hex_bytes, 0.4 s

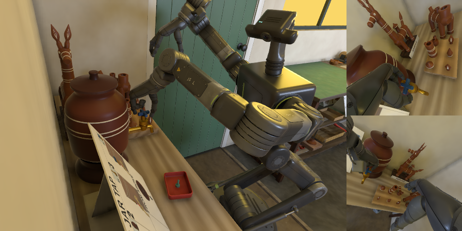R 1 255 884, 0 100 0, -98 0 -20, 96, tips 15 -12 123, 21 106 124, 4 106 125, -13 107 122, -28 104 102. L -69 406 673, 4 100 -2, 97 -4 -23, 28, tips 16 -17 125, 15 -78 125, 6 -43 71, -10 -41 62, -22 -40 56. Camera 596, 5 52 85, 100 -9 0

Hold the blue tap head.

7FE7FF80080080080100080080080080080080080080080080080080080080080081C84280686682D700B628008008007FE80C7FD80B8038158017FE81980280180C
